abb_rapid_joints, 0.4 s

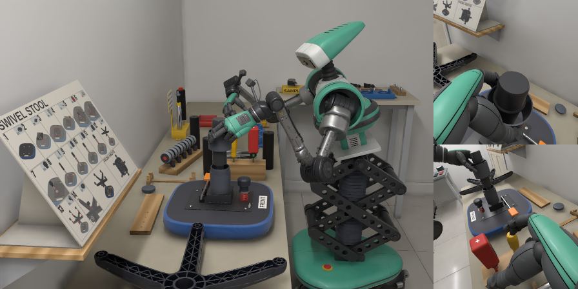R joints 70 17 -37 96 90 -81 28, 473 85 248, -59 49 -64, 64 77 0, 86, tips 15 -4 125, 24 97 126, 6 97 126, -9 40 66, -21 39 59. L joints 39 43 38 109 46 -96 49, 527 513 299, 55 -44 -72, -64 -77 -2, 74, tips 15 -2 124, 23 -91 126, 6 -91 126, -10 -43 56, -22 -42 51. Torso joints 135. Base. Camera 380 1998 777, 10 -94 -32, -99 -10 -2
T_ROB_R: MoveAbsJ [69.9,16.6,-36.9,96.2,90.2,-80.8,27.6], vmax, fine, tool0;
T_ROB_R: g_MoveTo 85.8;
T_ROB_R: Set_thumb [15.1,-3.8,124.7];
T_ROB_R: Set_index [24.3,96.6,125.6];
T_ROB_R: Set_middle [6.1,97.5,125.9];
T_ROB_R: Set_ring [-9.5,39.9,66.0];
T_ROB_R: Set_little [-21.0,38.7,59.3];
T_ROB_L: MoveAbsJ [38.8,43.1,38.0,108.7,46.0,-95.8,49.0], vmax, fine, tool0;
T_ROB_L: g_MoveTo 74.0;
T_ROB_L: Set_thumb [15.2,-2.1,124.5];
T_ROB_L: Set_index [23.1,-91.2,126.5];
T_ROB_L: Set_middle [6.4,-91.0,125.5];
T_ROB_L: Set_ring [-9.8,-42.9,56.2];
T_ROB_L: Set_little [-21.8,-41.7,51.1];
Set_torso [134.8];
Set_base [0.0,0.0,0.0];

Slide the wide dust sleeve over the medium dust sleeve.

T_ROB_R: g_MoveTo 86.0;
T_ROB_R: Set_thumb [15.2,-4.1,124.7];
T_ROB_R: Set_index [24.2,96.7,125.6];
T_ROB_R: Set_middle [6.0,97.7,125.9];
T_ROB_R: Set_little [-20.7,38.8,59.4];
T_ROB_L: MoveAbsJ [29.8,35.2,41.8,111.3,43.4,-89.6,43.9], vmax, fine, tool0;
T_ROB_L: g_MoveTo 59.4;
T_ROB_L: Set_thumb [15.3,-13.1,124.7];
T_ROB_L: Set_index [22.5,-87.3,126.3];
T_ROB_L: Set_middle [6.3,-85.8,125.4];
T_ROB_L: Set_ring [-9.9,-43.2,56.1];
T_ROB_L: Set_little [-21.4,-41.7,51.0];
Set_base [0.0,0.1,0.0];
